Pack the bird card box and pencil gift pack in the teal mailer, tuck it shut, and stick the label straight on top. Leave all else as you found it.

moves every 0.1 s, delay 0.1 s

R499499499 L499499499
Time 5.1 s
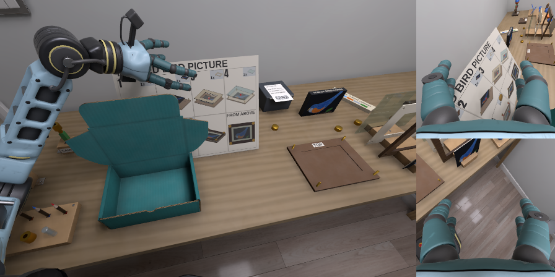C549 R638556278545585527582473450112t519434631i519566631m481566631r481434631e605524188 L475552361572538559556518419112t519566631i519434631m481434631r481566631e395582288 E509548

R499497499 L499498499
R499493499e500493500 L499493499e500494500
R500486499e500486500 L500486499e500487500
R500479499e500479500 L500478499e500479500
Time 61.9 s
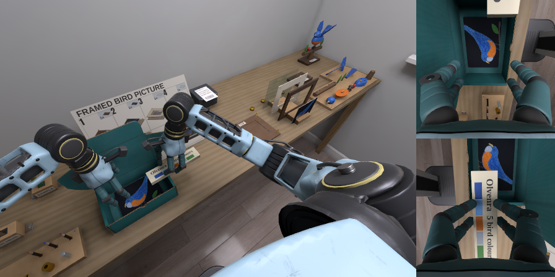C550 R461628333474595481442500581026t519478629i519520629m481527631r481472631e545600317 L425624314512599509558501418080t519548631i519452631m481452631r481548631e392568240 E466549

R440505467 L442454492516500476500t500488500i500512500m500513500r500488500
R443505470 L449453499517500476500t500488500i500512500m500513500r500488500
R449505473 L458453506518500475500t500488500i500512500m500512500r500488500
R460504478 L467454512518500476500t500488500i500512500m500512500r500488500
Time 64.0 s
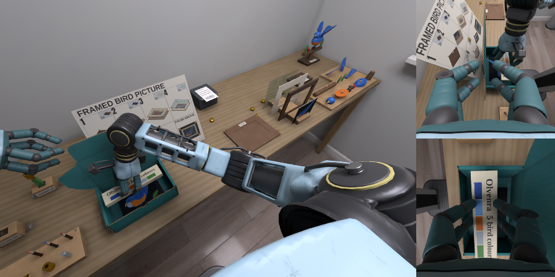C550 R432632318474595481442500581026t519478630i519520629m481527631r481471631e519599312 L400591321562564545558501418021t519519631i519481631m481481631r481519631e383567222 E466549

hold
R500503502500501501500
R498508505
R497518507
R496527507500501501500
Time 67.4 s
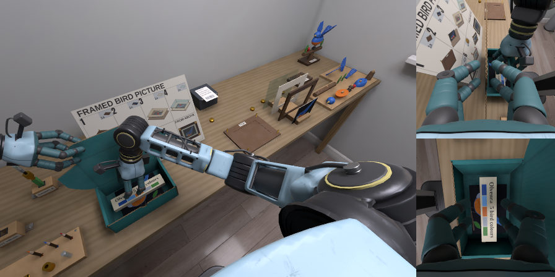C550 R434633320471594482444499583045t519470631i519531631m481531631r481469631e522601311 L407599327564564543557498418016t519516631i519484631m481484631r481516631e387571228 E466549

R550457502494499506500t500507498i500488497m500489497r500511497e542498514 L503501500t500495500i500504500m500505500r500495500
R551463511493499507500t500503500i500496500m500496500r500504500e547492519 Lt500495500i500504500m500505500r500495500
R547469521493499507500t500508498i500488497m500489497r500511497e549484523 Lt500494500i500504500m500505500r500495500
R539474533493499507500t500515494i500478490m500478491r500522491e541482520 Lt500494500i500504500m500505500r500495500
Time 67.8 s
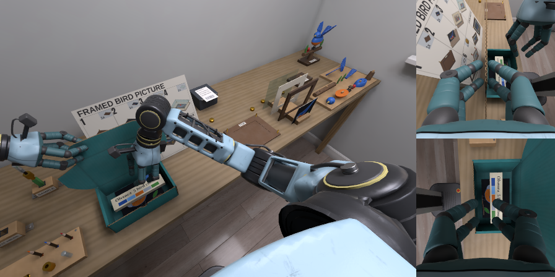C550 R449618320465591477444499583022t519480630i519519630m481519630r481481630e535601316 L407600328563564544558499418005t519510631i519488631m481490631r481510631e387571229 E466549

R531479544492499508500t500498501i500503501m500502501r500498501 Lt500499500i500504500m500503500r500495500
R522485556492499508500 Lt500498499i500501500m500503499r500498499
R515491566493500508500 Lt500488494i500516492m500519490r500483491
R507496575494500507500 Lt500478487i500530480m500532478r500470479
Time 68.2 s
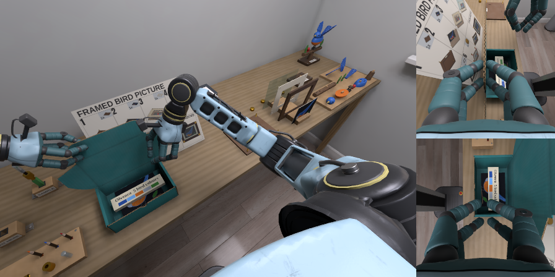C550 R460610334458585469443501582014t519483630i519513629m481514629r481486629e546596321 L407600328563564544558499418001t519507632i519490631m481491632r481508632e387571229 E466549

R501499577495500507500m500503501 Lt500473481i500538470m500539468r500462469
R498501565496500506500 Li500537471r500463470
R498501548498500504500
R499501527 Lt500475483m500538469
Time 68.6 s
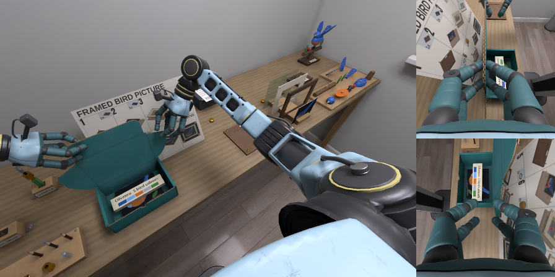C550 R461609358451579462442503581024t519480631i519520631m481520631r481481631e540588327 L407600328563564544558499418000t519504630i519492630m481493631r481505630e387571228 E466549

R500500512501501501500
hold
hold
R500500499500500500500
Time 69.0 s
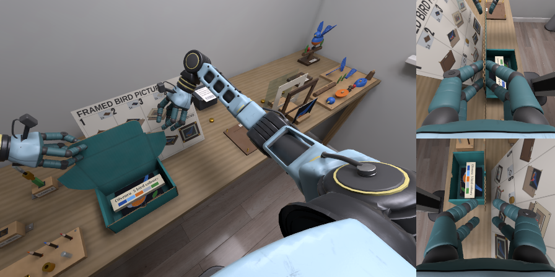C550 R460610365450577462442503581024t519480631i519520631m481520631r481481631e536584329 L407600328563564543558499418000t519504630i519492630m481493631r481505630e387571228 E466549

hold
hold
hold
hold
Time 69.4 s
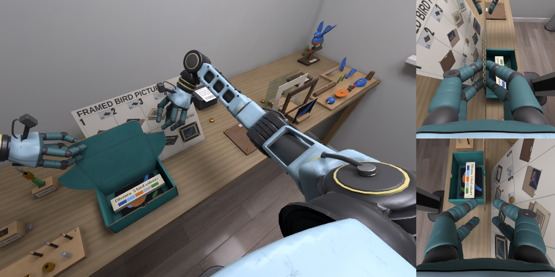C550 R460610365450577462442503581024t519480631i519520631m481520631r481481631e536584329 L407600328563564543558499418000t519504630i519492630m481493631r481505630e387571228 E466549

R501499498
R500499497 L500498498
hold
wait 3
L502500496504500503500
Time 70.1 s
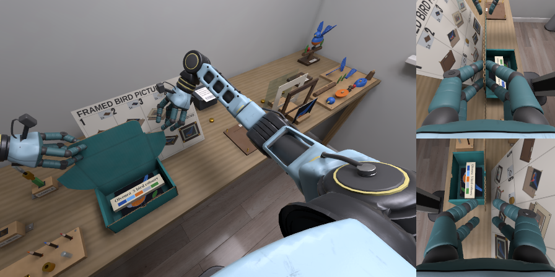C550 R460610365450577462442503581024t519480631i519520631m481520631r481481631e536584329 L407600328563564543558499418000t519504630i519492630m481493631r481505630e387571228 E466549

L504501494508500506500
L506503490515500510500
L508504486521500515500
L510505485526500518500
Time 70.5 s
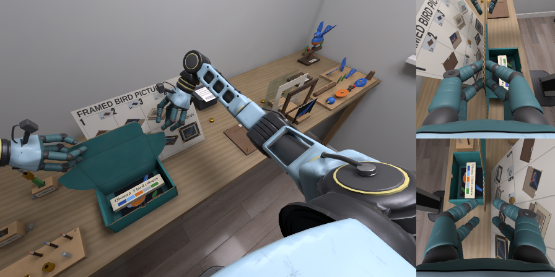C550 R460610365450577462442503581024t519480631i519520631m481520631r481481631e536584329 L408600326558564551557512419000t519504630i519492630m481493631r481506630e385572224 E466549

L510507485529500520500
L509508486530501520500t500476484i500537470e496508456
L508509487530501521500e498506460
R500500500 L507511489530501521500
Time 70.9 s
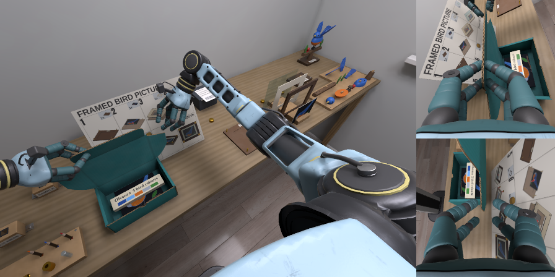C550 R460610365450577462442503581024t519480631i519520631m481520631r481481631e535584329 L411602322543554573549554432000t519504630i519492630m481494631r481506630e382576206 E466549

L506512491530501521500
L505513492530500521500
L504514493529500521500
L504514495527500520500
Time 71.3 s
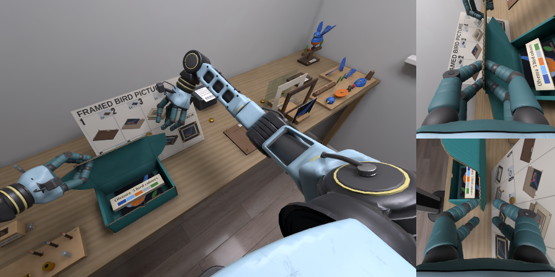C550 R460609365450577462442503581024t519480631i519520631m481520631r481481631e535584330 L412604320532535588532584456000t519504630i519492630m481493631r481506630e383579196 E466549

L503514497525500518500e498497496
L501514498525500518500t499477485e495489505
L500515499526500519500e496493510
L500516499527500520500e501505512
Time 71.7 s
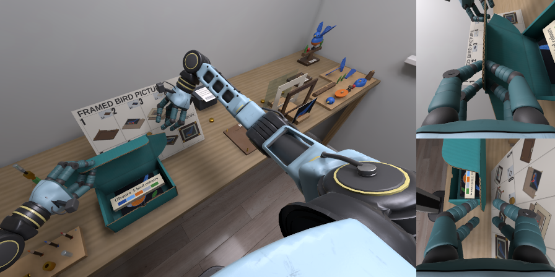C549 R460609366450577462442503581024t519480631i519520631m481520631r481481631e535584330 L413607320527516595515597480000t519504630i519492630m481493631r481505630e384578195 E466549

L500516499528500520500e505514514
L500515500525500518500
L499512500519500514500
L499508500509500507500t500487493i500524486m500524486r500477486
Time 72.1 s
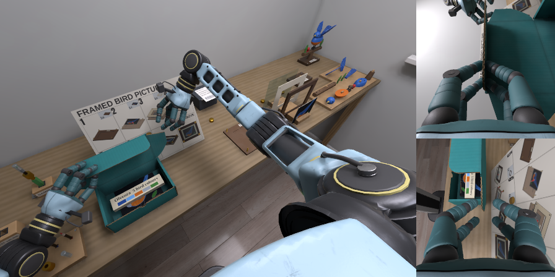C550 R460609365450577462442503581024t519480631i519520631m481520631r481481631e535584329 L413610319526491596494599511000t518504630i519492630m481493631r481505630e384581199 E466549

L499502500498500499500t500499499i500502499m500502499r500498499
L500496500487499492500t500502500i500498500m500498500r500502500
L500491500479499487500t500504500i500496500m500497500r500504500
L500488499475500484500t500510500i500492500m500493499r500510500
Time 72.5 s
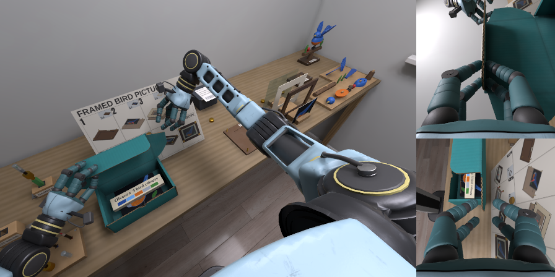C550 R460609365450577462442503581024t519480631i519520631m481520631r481481631e536584329 L413610320526494596495600508001t518506630i519488631m481490632r481507630e385581199 E466549

L500487498474500482500t500513501i500489499m500489499r500513500
L499486497473500482500i500490499
L497484494473501482500i500493499m500495500
L495482491474501482500m500499500
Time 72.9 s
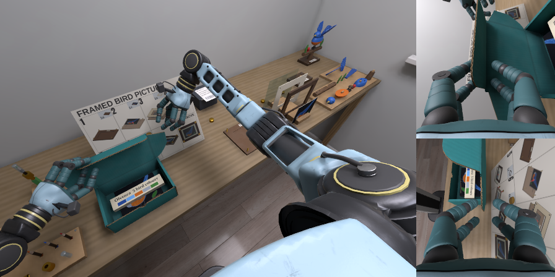C550 R460609365450577462442503581024t519480631i519520631m481520631r481481631e536584329 L412606319527521594518595474027t518519631i519475631m481479631r481519630e383576194 E466549

L493481489475500482500t500501500i500502500
L491480487476500483500i500506500
L488478486477500485500
L484478486478500486500
